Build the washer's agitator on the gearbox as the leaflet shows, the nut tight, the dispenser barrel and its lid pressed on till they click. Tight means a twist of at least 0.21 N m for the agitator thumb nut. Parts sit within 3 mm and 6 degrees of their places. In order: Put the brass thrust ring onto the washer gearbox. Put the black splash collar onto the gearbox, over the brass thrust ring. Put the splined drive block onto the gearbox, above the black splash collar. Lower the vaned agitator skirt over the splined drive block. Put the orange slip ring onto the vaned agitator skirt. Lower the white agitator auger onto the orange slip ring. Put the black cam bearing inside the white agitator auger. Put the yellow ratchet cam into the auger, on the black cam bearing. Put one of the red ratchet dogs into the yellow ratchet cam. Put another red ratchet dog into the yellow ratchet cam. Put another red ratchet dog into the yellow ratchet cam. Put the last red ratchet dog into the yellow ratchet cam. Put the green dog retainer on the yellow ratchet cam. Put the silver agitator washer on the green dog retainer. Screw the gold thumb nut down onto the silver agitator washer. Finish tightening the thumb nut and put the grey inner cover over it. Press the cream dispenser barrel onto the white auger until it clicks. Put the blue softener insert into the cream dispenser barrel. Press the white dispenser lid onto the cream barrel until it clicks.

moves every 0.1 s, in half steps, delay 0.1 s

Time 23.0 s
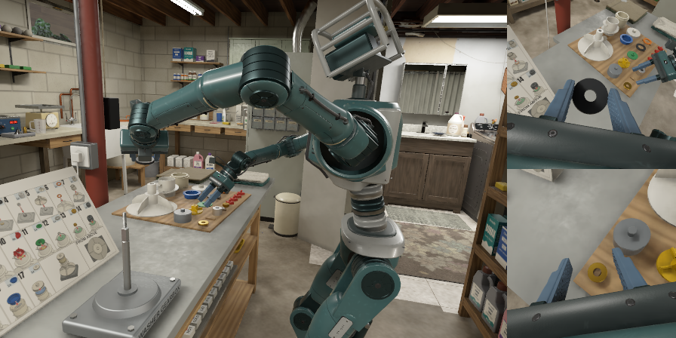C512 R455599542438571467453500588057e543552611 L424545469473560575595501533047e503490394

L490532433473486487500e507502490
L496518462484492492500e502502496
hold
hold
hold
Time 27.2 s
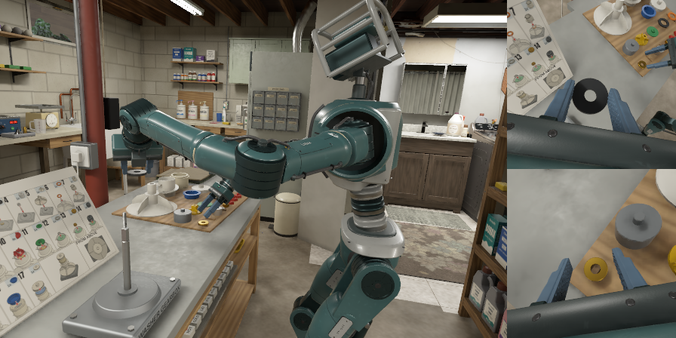C512 R455611542438570466452501588057e544559609 L423549460472570565592501539047e501528386

R501534498
R500524500
R500514500
hold
R500500500
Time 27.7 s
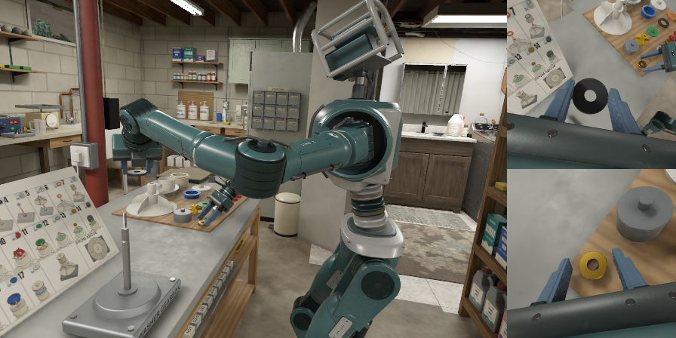C512 R455617542438570466452501588057e544560607 L423549460472570565592501539047e501528386

hold
R500500500500500500460
R500500500500500500460
R500500500500500500460
R500500500500500500460
R500500500500500500490
R500500500500500500490
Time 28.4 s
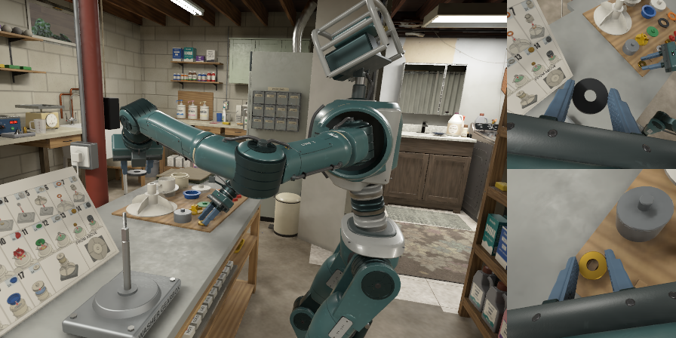C512 R455617542438570466452501588037e544560607 L423549460472570565592501539047e501528386

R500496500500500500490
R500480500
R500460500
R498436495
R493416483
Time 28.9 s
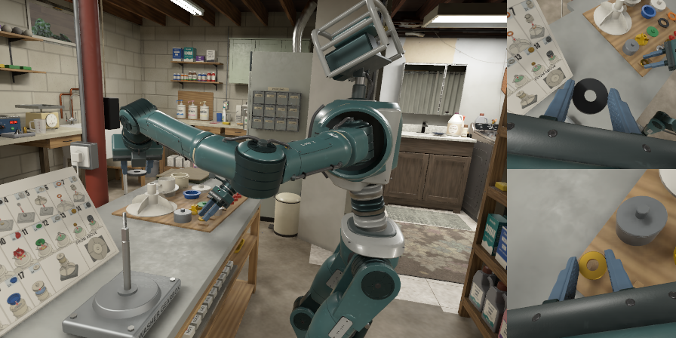C512 R455609541437570466453501588037e544558609 L423549460472570565592501539047e501528386

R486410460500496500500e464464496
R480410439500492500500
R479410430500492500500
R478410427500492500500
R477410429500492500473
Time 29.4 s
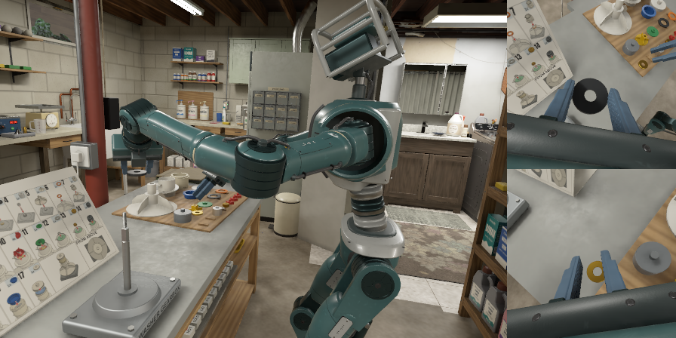C512 R450584525440570462447500585027e531549603 L423549460472571565592501539047e501528386

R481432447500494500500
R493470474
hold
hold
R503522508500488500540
